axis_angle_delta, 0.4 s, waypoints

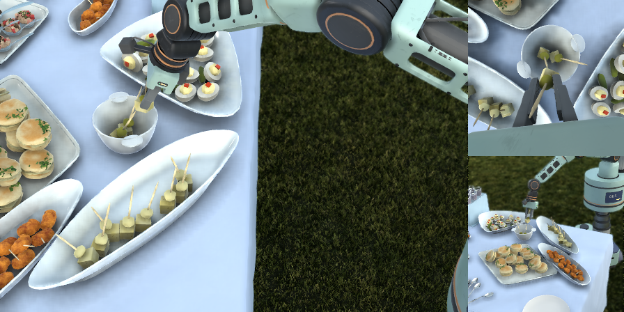R 351 -733 871, 29 -31 -91, -58 -81 9, 20. Camera 913 255 1866, -44 -55 -71, -80 61 2

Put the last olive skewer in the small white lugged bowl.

position: -1.2 -1.4 -1.1; rotation: 0.20 -0.37 -0.91 0.7; gripper: 1.9
